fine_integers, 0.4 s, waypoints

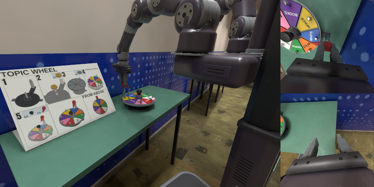R 480 -315 186, 54 31 -79, 50 -87 0, 62. L 572 170 123, -1 -1 -100, 96 29 -1, 23. Base. Camera -227 595 361, 77 -55 -32, -57 -82 3
47997,-31516,18578,-27262,-7249,-9430,6204,57234,16981,12290,-18672,-25241,173,2259,0,0,0

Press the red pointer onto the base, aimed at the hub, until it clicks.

48008,-31510,18559,-27263,-7254,-9446,6204,57327,16953,11768,-18675,-25245,173,0,-7,-1,0
